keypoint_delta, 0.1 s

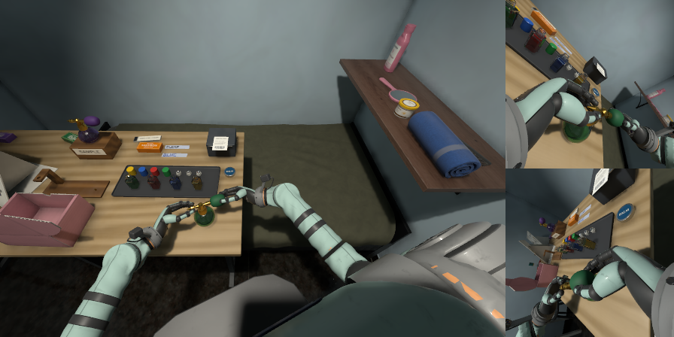R -89 559 333, -92 -5 -40, -36 57 74, 28, tips 15 16 105, 17 57 105, 4 57 105. L -177 556 294, 94 1 35, 34 -28 -90, 8, tips 13 -29 104, 20 -50 105, 6 -49 105. Base. Head -24 48. Camera 651, 2 77 63, 100 -2 0

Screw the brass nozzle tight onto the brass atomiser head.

R500500500494508511505491489t503527492i499482494m500491496 L501501498497502510502496496t500496499i500501499m500501500 B500500500 E501500
